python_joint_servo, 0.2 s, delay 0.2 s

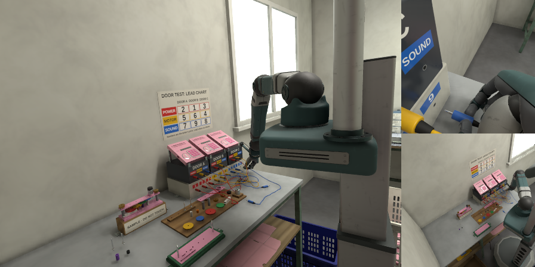R joints 52 78 80 -13 63, 483 -474 31, 56 16 -82, -15 -95 -29, 0, tips 18 35 106, 18 56 108, 6 45 62. Torso joints 806. Camera -76 733 527, 58 -79 -18, -81 -57 -10
arm.servo_j([0.900, 1.365, 1.402, -0.226, 1.091])
arm.gripper.move(0.000)
arm.move_thumb(0.018, 0.035, 0.106)
arm.move_index(0.018, 0.056, 0.108)
arm.move_middle(0.006, 0.045, 0.062)
torso.move(0.806)

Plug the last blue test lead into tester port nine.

arm.servo_j([0.890, 1.374, 1.319, -0.079, 1.123])
arm.move_thumb(0.019, 0.044, 0.102)
arm.move_index(0.021, 0.047, 0.102)
arm.move_middle(0.006, 0.044, 0.062)
